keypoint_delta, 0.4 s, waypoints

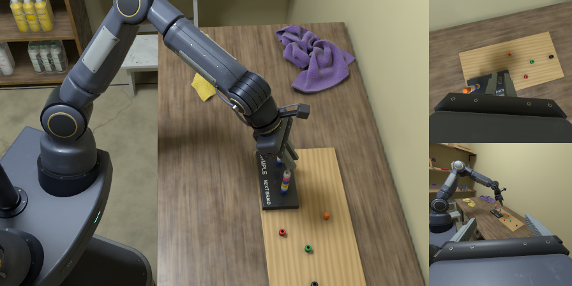R -258 782 258, 64 14 75, 76 -27 -59, 110. L 180 1015 711, 48 87 -14, -28 1 -96, 14. Base. Camera 1176, 0 80 60, 100 0 0

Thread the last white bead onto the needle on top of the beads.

R500500500500500500500500500 L498501499502500505499500495 B500500500
